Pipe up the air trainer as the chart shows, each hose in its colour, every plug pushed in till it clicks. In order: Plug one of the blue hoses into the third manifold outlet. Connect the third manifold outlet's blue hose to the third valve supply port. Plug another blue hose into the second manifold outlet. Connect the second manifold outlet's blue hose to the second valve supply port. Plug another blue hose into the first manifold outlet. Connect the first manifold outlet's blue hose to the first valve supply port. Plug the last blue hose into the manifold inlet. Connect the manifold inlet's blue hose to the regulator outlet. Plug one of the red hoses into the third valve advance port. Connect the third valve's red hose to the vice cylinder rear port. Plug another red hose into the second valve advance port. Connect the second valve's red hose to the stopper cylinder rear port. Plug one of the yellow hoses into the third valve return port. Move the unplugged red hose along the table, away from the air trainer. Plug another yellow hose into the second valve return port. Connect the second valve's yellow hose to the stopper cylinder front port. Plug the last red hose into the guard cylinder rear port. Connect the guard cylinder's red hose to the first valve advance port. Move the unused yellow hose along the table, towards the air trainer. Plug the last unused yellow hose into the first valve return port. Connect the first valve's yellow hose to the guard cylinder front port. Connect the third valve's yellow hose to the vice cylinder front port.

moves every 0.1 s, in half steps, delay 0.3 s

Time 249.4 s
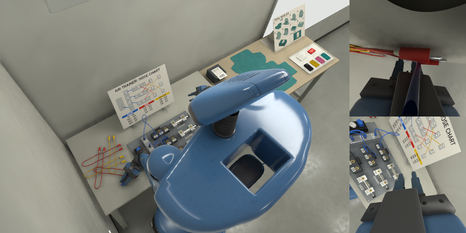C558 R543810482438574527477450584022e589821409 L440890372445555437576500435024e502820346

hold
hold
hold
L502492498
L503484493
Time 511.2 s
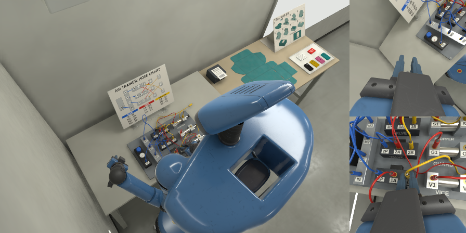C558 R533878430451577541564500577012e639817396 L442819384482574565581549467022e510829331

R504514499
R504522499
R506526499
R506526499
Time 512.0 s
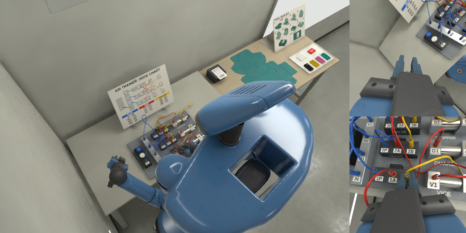C558 R533880430450576541564500577012e640817397 L442819384482574565581549467022e510829331

hold
hold
R502500500500500500500
hold
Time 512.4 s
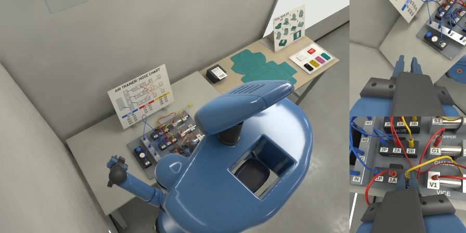C558 R533880430451578540564501577012e639817396 L442819385482574565581549467022e510829331

hold
hold
R500500500
hold
hold
hold
R500500500500500500510
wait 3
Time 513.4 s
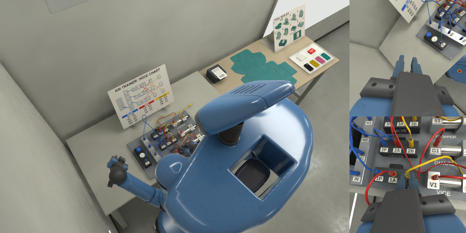C558 R533880430451577540564501577012e639817396 L442819385482574565581549467022e510829331

R500498500
R504494497
R507488497
R515478491
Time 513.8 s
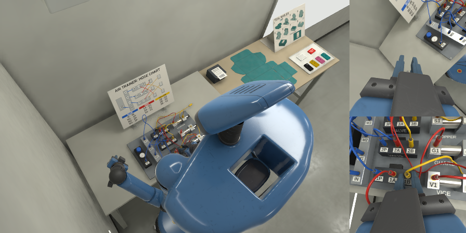C558 R533880430451577540564501577022e639817396 L442819385482574565581549467022e510829331

R519468484
R521458484
R520448490
R516438499
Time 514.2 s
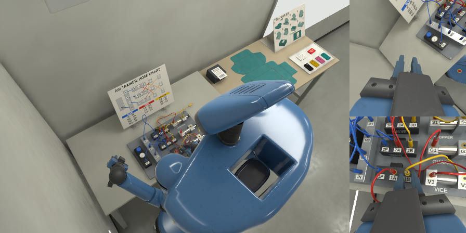C558 R535877428451578540564501577022e641816397 L442819385482574565581549467022e510829331

R509432513502500500500
R504432532524492497500
R499434549548478495500
R500442563557474489500
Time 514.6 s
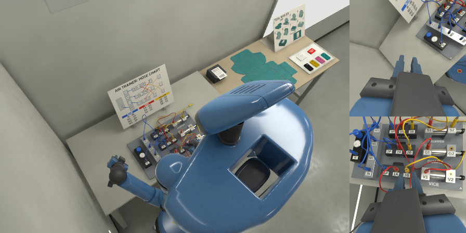C558 R539864427451577540564501577022e647812400 L442819385482574565581549467022e510829331

R504452573558478485500
R509462580555484479500
R513470587550488472500
R518480594544494465500
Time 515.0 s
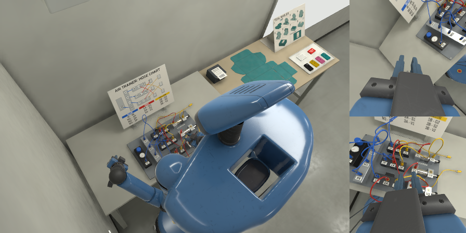C558 R540851439448564557551470581022e649811396 L442819385482574565581549467022e510829331

R523488597541500458500
R531500598533504451500
R539510596524508446500
R544520591516512444500
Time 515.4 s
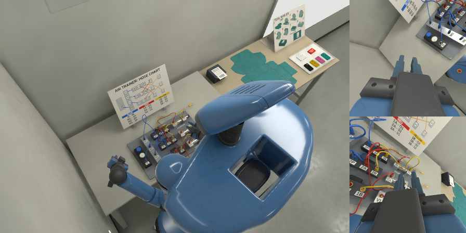C558 R543845458457552574533433567022e642813380 L442819384482574565581549467022e510829331

R547528585507512442500
R550534578497512440500
R550536572489512441500
R550538568483510442500
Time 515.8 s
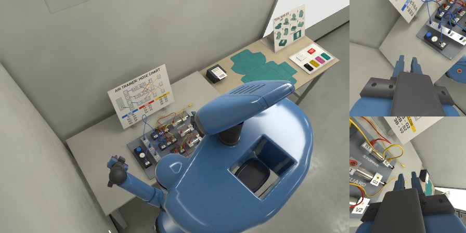C558 R552848478482552584504415553022e625820377 L442819385482574565581549467022e510829331

R547538566477506443500
R547538566473502444500
R547538564469500447500
R545540563464496450500
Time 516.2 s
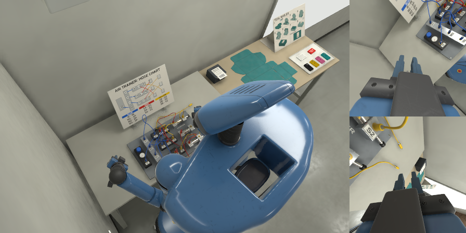C558 R563856494513561578472426562022e608827386 L442819384482574565581549467022e510829331

R542542561463490454511
R537548556461484459500
R531554547462480462500
R523558532468480470500
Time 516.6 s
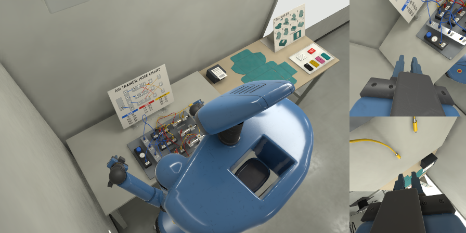C558 R573864509537568563447460574022e595829401 L442819385482574565581549467022e510829331

R514558520475484478500
R508548509488492488500
R502536502
R500524500
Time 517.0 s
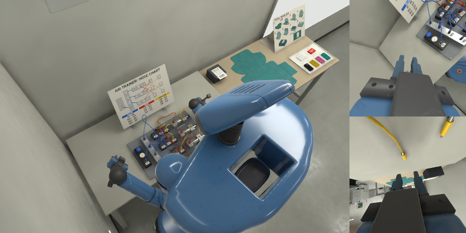C558 R580876518547572551430495571033e588828415 L442819385482574565581549467022e510829331

R498514500
hold
R500502500
hold
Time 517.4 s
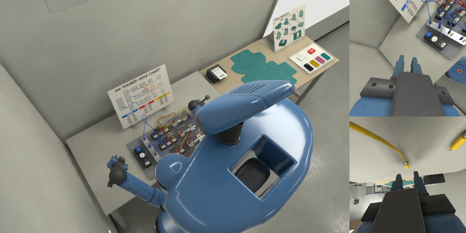C558 R580884518549572550429500570033e586828418 L442819385482574565581549467022e510829331

hold
hold
R500500498502498500491
R498504500505498495500
R498506500509498492500
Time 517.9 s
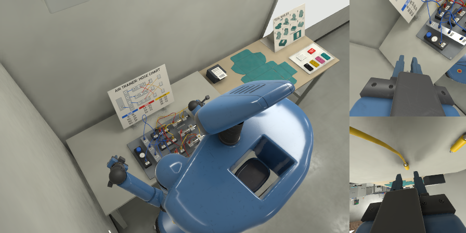C558 R580884518549572550429500570033e586828419 L442819385482574565581549467022e510829331

R498508500510498490500
R498508500510498490500
R498508500509498492500
R500508500505498495500
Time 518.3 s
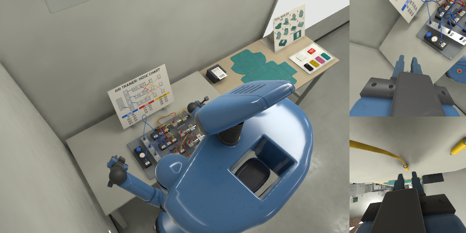C558 R580885518551567554428500569024e586828418 L442819385482574565581549467022e510829331

R500510500
R500510500
R500510500
R500510500
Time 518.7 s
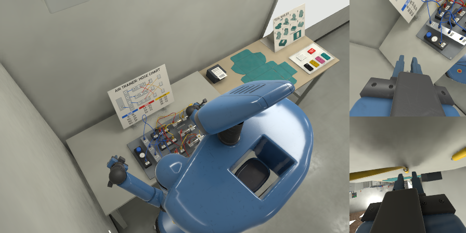C558 R580887519554562558427500568024e585828418 L442819385482574565581549467022e510829331

R500510500
hold
hold
R500500500500502500476
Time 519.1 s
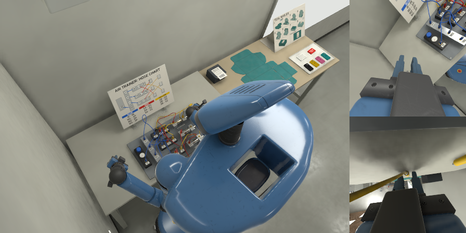C558 R579890519554562558427500568024e585827419 L442819385482574565581549467022e510829331

hold
hold
hold
hold
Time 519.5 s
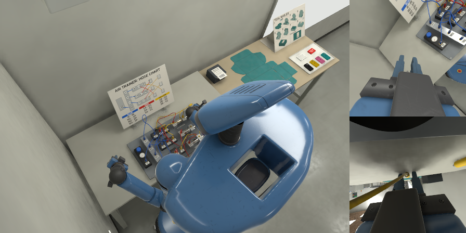C558 R580890519554562557427500568024e585827419 L442819385482574565581549467022e510829331

hold
R500488498
R497474496
R495456495500500502500
R493440495501502506500
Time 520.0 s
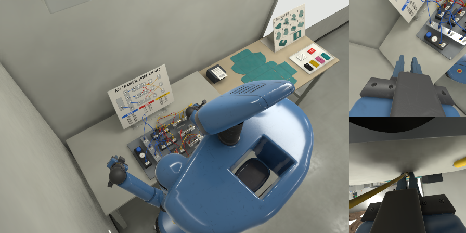C558 R579890519554562557427500569011e585827419 L442819385482574565581549467022e510829331

R490432492503512528500
R486426489508522551500
R481424485508524562500
R479418484507522560500
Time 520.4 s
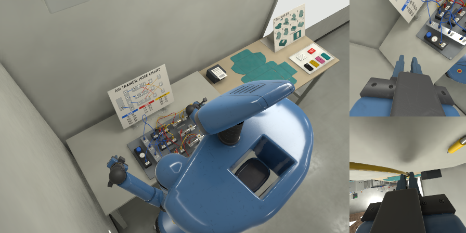C558 R578881518553563557427498569011e586828416 L442819385482574565581549467022e510829331

R476410480503520558500
R471402475499516557500
R466396470496510556500
R461392465494502556500
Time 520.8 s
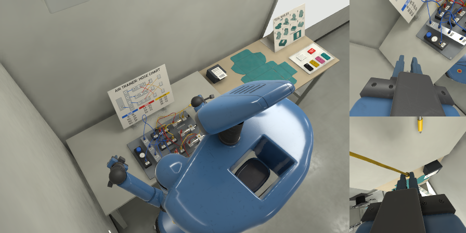C558 R574864514532578554447467578011e590829411 L442819385482574565581549467022e510829331

R451398455494494552500
R442408444495490546500
R434434431491486540500
R428462420487484537500
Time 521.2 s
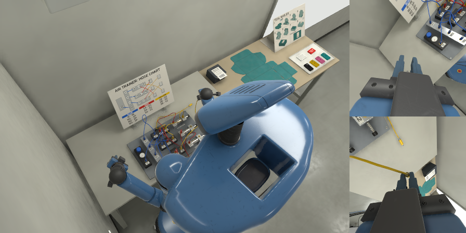C558 R567841508499586552471450582011e591829411 L442819385482574565581549467022e510829331

R434494419482488532500
R447524425477490527500
R472556440470492524500
R496582456462496524500
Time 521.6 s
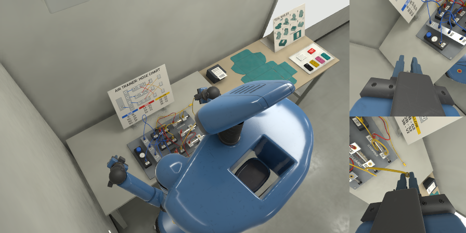C558 R552826493468583545480448583011e592829409 L442819385482574565581549467022e510829331

R510600469454500523500
R518606476449504520500
R519600480450506516500
R515592481458506512500
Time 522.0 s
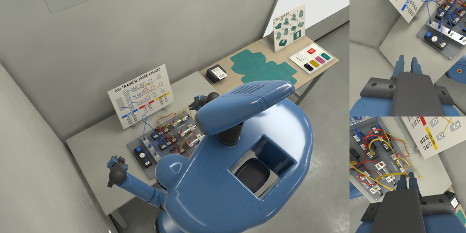C558 R546837479450583524484463592011e595829400 L442819384482574565581549467022e510829331

R514580487475504507500
R513566491
R511550492
R507536495
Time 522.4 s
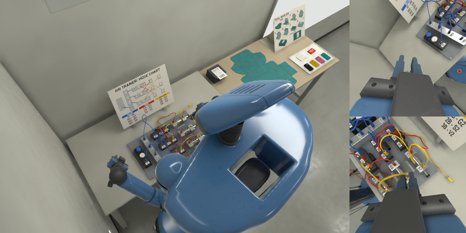C558 R549859475439579496490497599011e594829399 L442819385482574565581549467022e510829331

R506522499
R504514499
hold
hold
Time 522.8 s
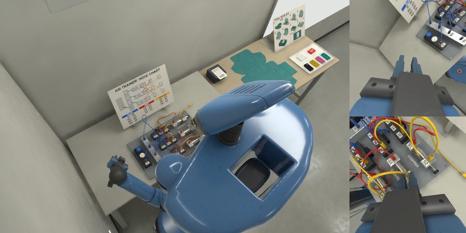C558 R551871473438578494491500600011e594829397 L442819384482574565581549467022e510829331

hold
hold
hold
R498504498
R498510498
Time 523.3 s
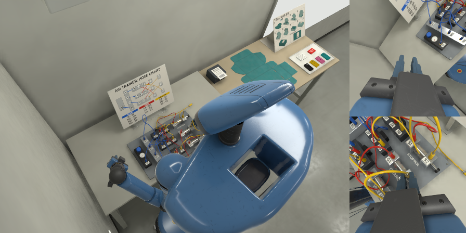C558 R552873473438579494491500600011e594829397 L442819385482574565581549467022e510829331

R498514498
R500514498
R500512498
R502510500
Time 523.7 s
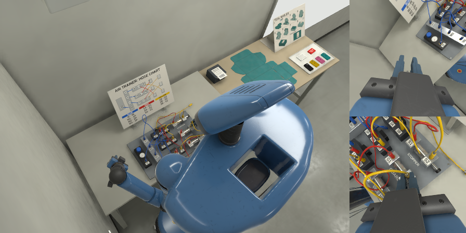C558 R551874473438579494491500600011e595829397 L442819385482574565581549467022e510829331

R502508500
hold
hold
R502514498
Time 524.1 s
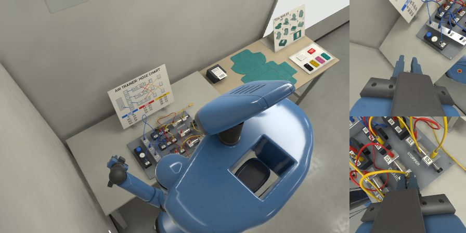C558 R551876473438578494491500600011e595829396 L442819384482574565581549467022e510829331

R502522498
R502524498
R502524498
R500510498497500496500
R500500500
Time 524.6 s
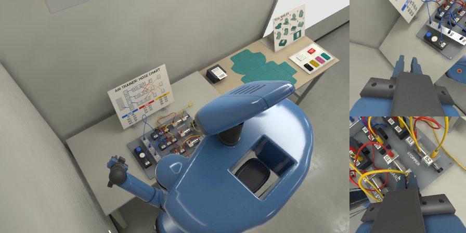C558 R551877473437577495491499600011e594829396 L442819384482573565581549467022e510829331

R500498500
hold
hold
hold
